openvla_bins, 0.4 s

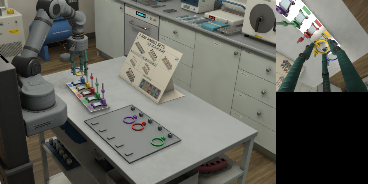R -320 -115 1973, -2 88 47, -88 22 -43, 58. Base. Camera 951, 2 -88 -47

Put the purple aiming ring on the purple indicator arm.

128 122 125 128 128 128 134 128 128 128
